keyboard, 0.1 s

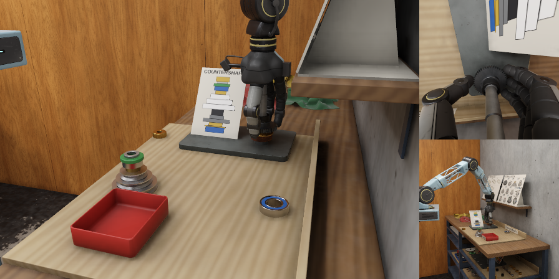R 122 292 850, 2 100 4, 44 -4 90, 69, tips 0 -44 176, 30 38 177, 0 48 178, -30 40 177. Camera 373, -1 37 93, 100 2 0

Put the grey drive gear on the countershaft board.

> x16
